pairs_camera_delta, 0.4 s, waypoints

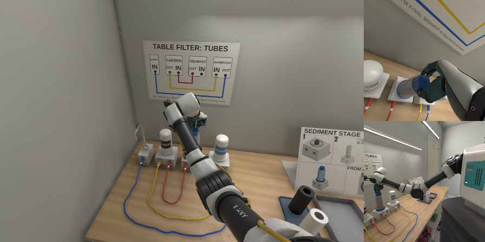R 56 46 824, 0 84 54, 41 -50 76, 35, tips 17 23 124, 25 73 125, 6 73 125, -10 40 59, -21 40 54. Base. Head -36 33. Camera 725, 0 -84 -55

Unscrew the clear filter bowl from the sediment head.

position x=+1 y=+0 z=-1 rotation rx=+0.1 ry=-43.8 rz=-28.2 grip=-15 thumb thumb_x=+1 thumb_y=+36 thumb_z=-13 index index_x=-3 index_y=-20 index_z=-5 middle middle_x=-1 middle_y=-19 middle_z=-7 ring ring_x=+0 ring_y=+1 ring_z=-3 little little_x=+0 little_y=+1 little_z=-2 | base forward=+0 left=+0 turn_left=+0.0
